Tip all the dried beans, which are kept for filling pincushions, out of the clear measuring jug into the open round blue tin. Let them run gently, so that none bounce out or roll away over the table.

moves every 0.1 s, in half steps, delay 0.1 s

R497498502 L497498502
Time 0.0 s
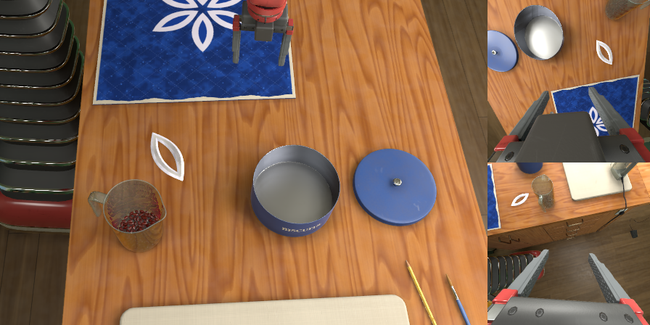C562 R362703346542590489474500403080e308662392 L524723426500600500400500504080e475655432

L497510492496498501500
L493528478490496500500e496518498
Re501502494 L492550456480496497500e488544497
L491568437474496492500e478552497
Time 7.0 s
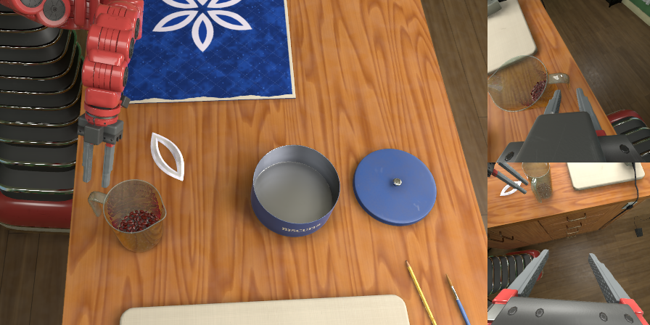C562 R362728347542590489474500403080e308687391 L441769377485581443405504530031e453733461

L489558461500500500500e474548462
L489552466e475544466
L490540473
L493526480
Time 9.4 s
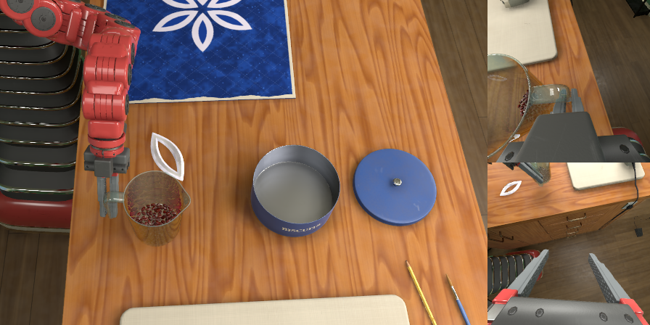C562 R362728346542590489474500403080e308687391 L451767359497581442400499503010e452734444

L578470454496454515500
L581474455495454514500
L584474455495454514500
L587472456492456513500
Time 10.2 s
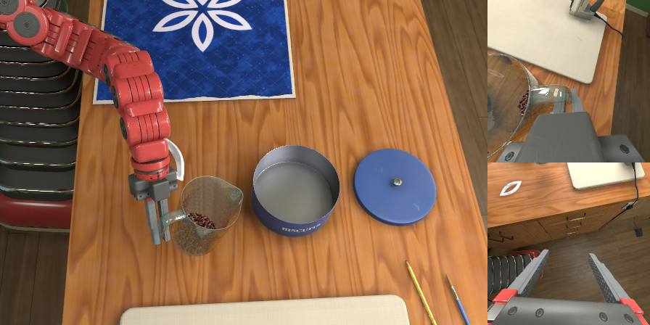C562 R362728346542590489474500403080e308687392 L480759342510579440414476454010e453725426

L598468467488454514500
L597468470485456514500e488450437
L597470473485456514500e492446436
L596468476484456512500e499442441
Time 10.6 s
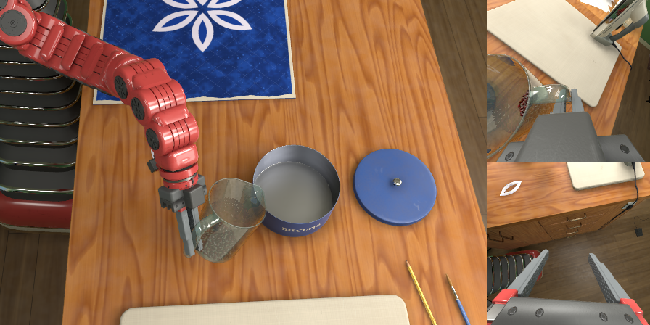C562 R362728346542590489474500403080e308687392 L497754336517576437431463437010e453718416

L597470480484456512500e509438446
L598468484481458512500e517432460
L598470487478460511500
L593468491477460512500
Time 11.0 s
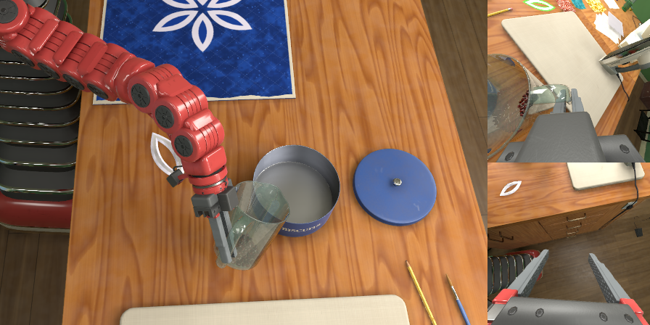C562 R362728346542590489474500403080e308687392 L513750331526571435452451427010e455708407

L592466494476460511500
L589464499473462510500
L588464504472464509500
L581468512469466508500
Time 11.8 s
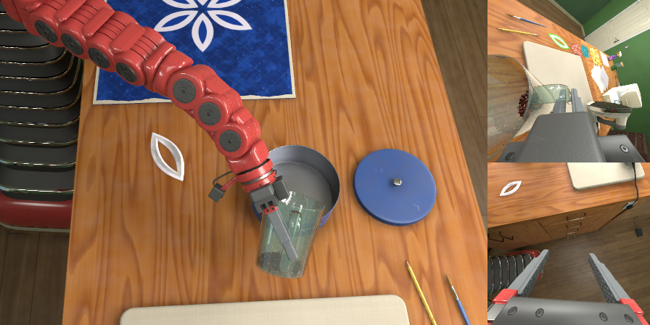C562 R362728346542590489474500403080e308687392 L541741330545551427489422438010e469697409

L523478518474490502500
L511484514483494500500
hold
R498498504
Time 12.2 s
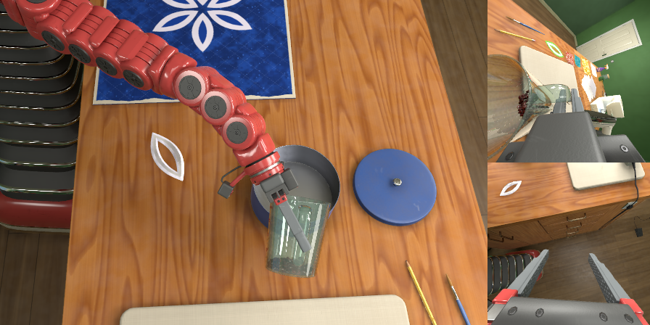C562 R362728346542590489474500403080e308687391 L546738333549541423494414450010e470707413

hold
hold
hold
hold
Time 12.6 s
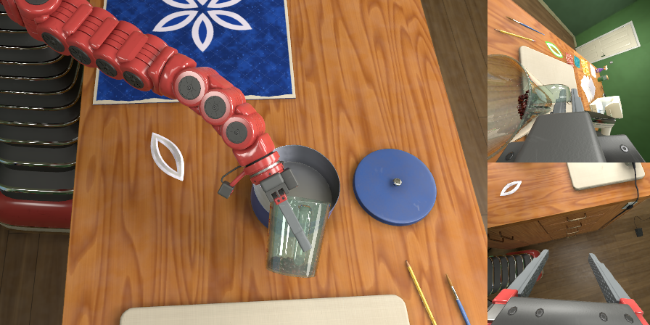C562 R362728346542590489474500403080e308687392 L546738333549541423494413450010e470708413

L495492504
hold
hold
L495494504
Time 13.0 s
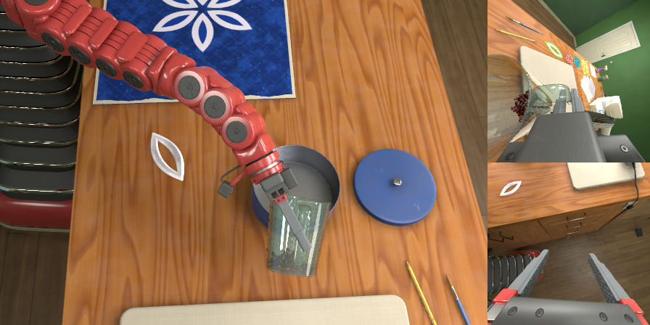C562 R362728346542590489474500403080e308687392 L546738333549541423494414450010e470708413

hold
hold
hold
R497498502
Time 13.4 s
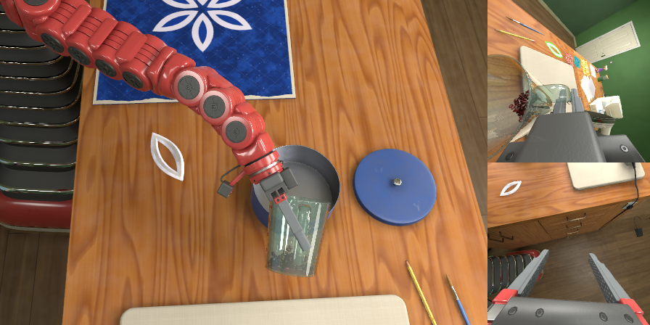C562 R362728346542590489474500403080e308687392 L546738333549541423494414450010e470708413

hold
hold
L497490510496500501500
L500484520487500502500
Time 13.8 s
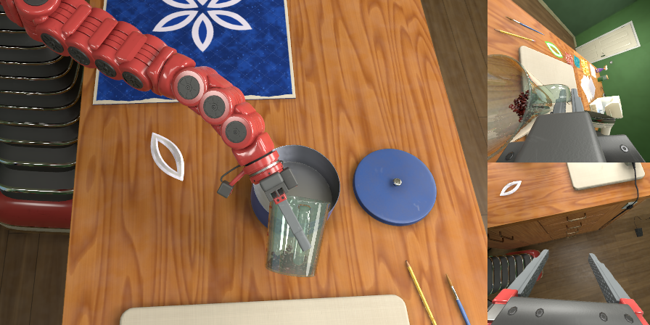C562 R362728346542590489474500403080e308687392 L546738333549541423494413450010e470708413

L502478536477500502500
L504478549470500503500
L506476558462500503500
L504480562458502504500
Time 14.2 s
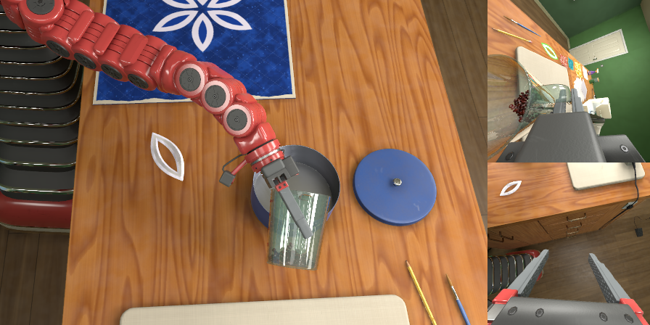C562 R362728346542590489474500403080e308687392 L547735339549532419496408462010e470716419

L503484565456502505500
L505488564458502504500
L503500558462500506500
L504500552466500505500
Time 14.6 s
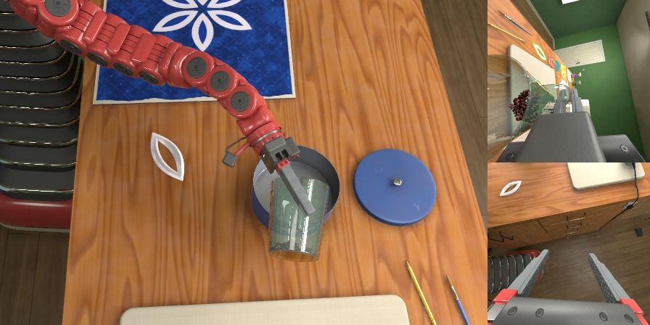C562 R362728346542590489474500403080e308687391 L548733348548512413498401485010e472731432

L502506546472500503500
L503502540477500502500
L502500536478500501500
L502500533480500503500
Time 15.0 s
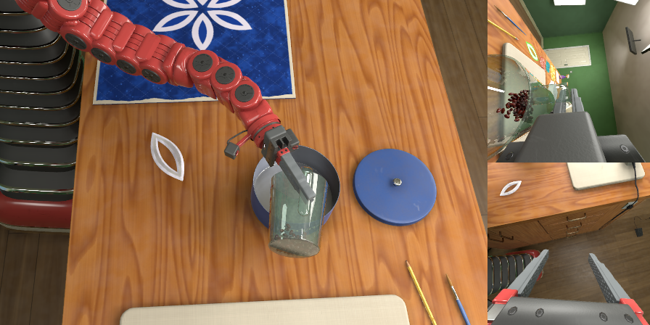C562 R362728346542590489474500403080e308687391 L549734356548499412501400501010e472740440

L501502532481500502500
L500500530482500503500
L500500530484500502500
L500496530484500502500
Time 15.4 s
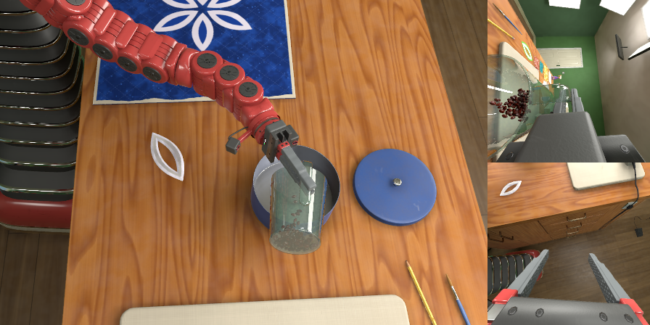C562 R362728346542590489474500403080e308687391 L549735361548490413502401512010e472744444

L500496530484500502500
L499496528484502502500
L501498529483502500500
L503498530483500500500
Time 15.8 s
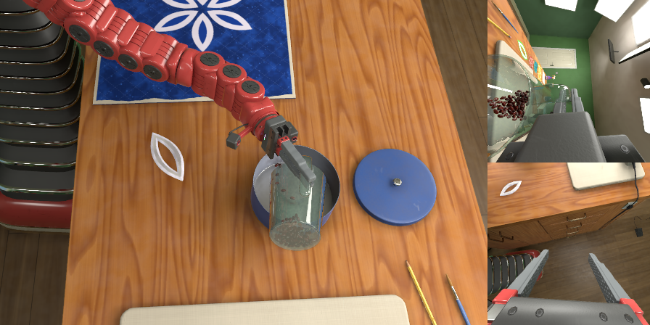C562 R362728346542590489474500403080e308687391 L550736365548483414503402521010e472747447

L503500530484500502500
L500500530484500502500
L500498530484500502500
L500500530484500502500
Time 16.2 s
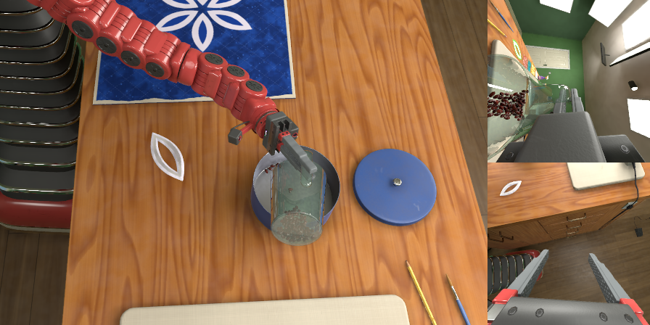C562 R362728346542590489474500403080e308687391 L551736370548475416504405531010e473749449

L500500530482500503500
L501500532482500503500
L500498530481500502500
L501500532481500502500
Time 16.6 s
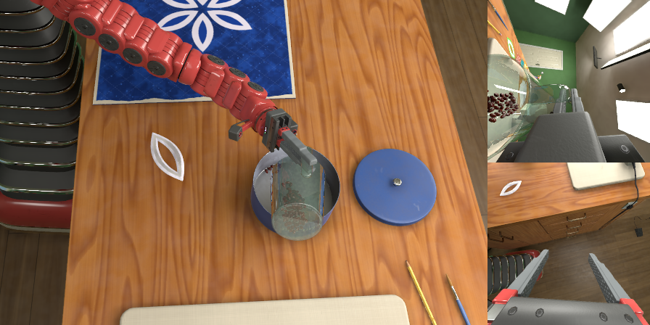C562 R362728346542590489474500403080e308687391 L551737375548468419506408540010e473750451

L502500533482500503500
L502496533484500502500
L502496526487500502500
L500494517
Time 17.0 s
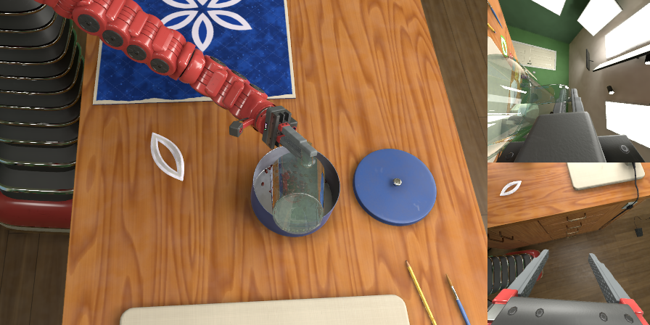C562 R362728346542590489474500403080e308687391 L552738380549461422507413549010e474750453

hold
hold
hold
hold
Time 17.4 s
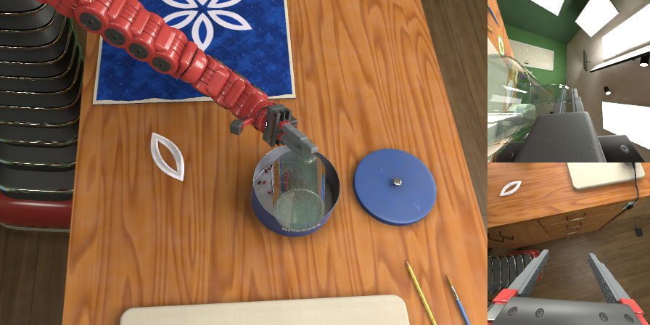C562 R362728346542590489474500403080e308687391 L552738381549459423507414551010e475749454

L494494499
L493492488508500497500
L490486470518500497500
L489476451526500495500
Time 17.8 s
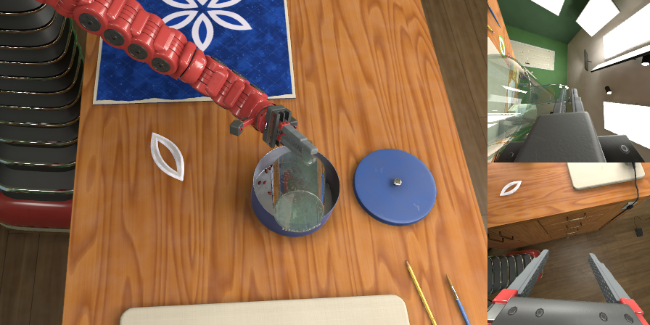C562 R362728346542590489474500403080e308687391 L552738380549461422507413548010e475749453

L487464440534500495500
L486458431541500495500
L486456428545500494500
L487456425545498494500
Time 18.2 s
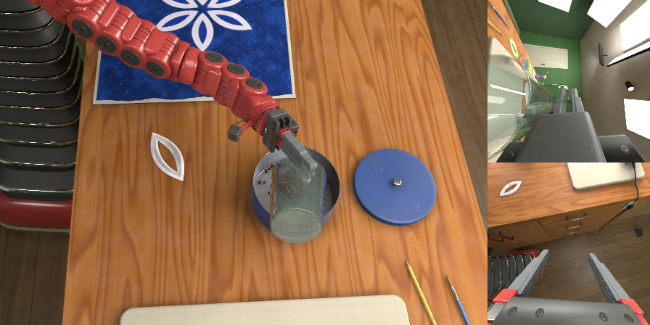C562 R362728346542590489474500403080e308687391 L550734368547477415505404528010e473748450

L489464428545498494500
L483478433545502494500
L478490444546504491500
L469500455544510492500
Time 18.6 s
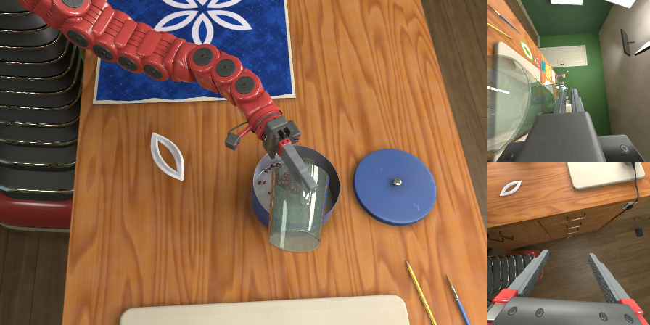C562 R362728346542590489474500403080e308687391 L548728356546499411501400501010e473739442

L458506464543516491500
L449508471541522492500
L435512473540526490500
L429514478537528490500
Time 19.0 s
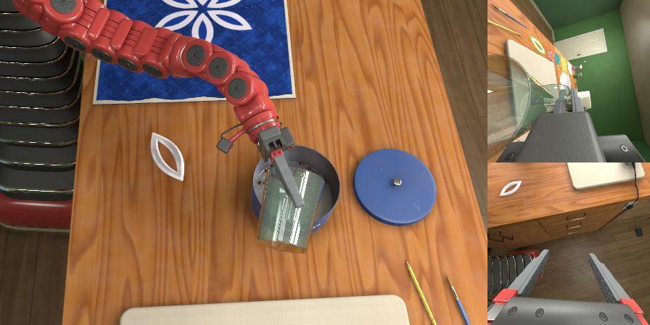C562 R362728346542590489474500403080e308687391 L541730349539520410494403476010e474731437

L421518481534532489500
L414520484533534488500
L412520488531536485500
L408520491528538484500
